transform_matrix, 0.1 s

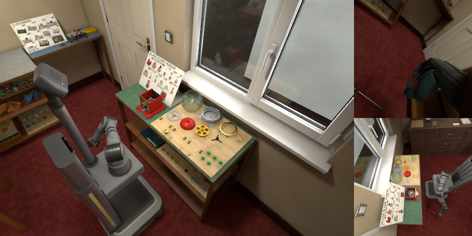R 76 490 458, 1 2 -100, 50 87 2, 8, tips 15 24 91, 15 55 92, 5 36 63. Base. Camera -120 -727 1920, 46 49 -74, 73 -68 0
matrix: -0.868 0.496 0.009 0.076 0.496 0.868 0.016 0.490 0.000 0.018 -1.000 0.458; gripper: 0.008; thumb: 0.015 0.024 0.091; index: 0.015 0.055 0.092; middle: 0.005 0.036 0.063
base: 0.000 0.000 0.000

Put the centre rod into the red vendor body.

matrix: -0.868 0.496 0.008 0.075 0.496 0.868 0.016 0.490 0.001 0.018 -1.000 0.430; index: 0.015 0.054 0.092
